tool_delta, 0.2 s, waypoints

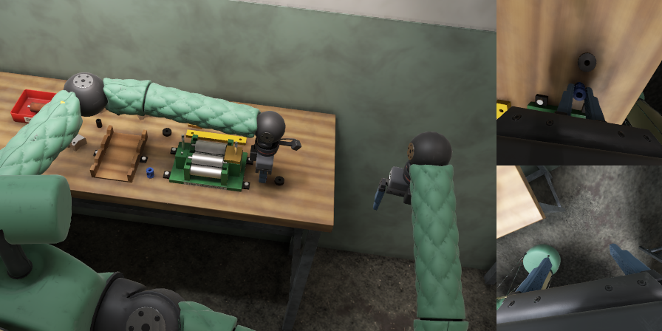R 429 993 731, 0 100 0, 97 0 -25, 110. L 116 1202 996, 0 100 0, -12 0 -99, 21. Base. Camera 1228, 4 76 65, 100 -6 0

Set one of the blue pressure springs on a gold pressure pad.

R500500500500500500500 L474494425499500500479 B500500499
